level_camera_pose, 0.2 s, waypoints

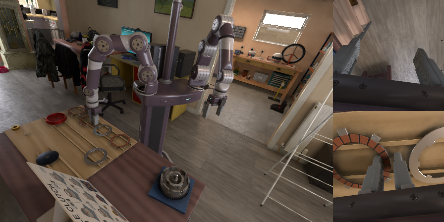R -376 635 811, 0 100 -2, 88 -1 -47, 21. L 324 426 739, 0 100 0, 89 0 46, 94. Base. Camera 665, 8 51 86, 99 -15 0
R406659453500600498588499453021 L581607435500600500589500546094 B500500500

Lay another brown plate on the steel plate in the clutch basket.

R406659453500600498588499453000
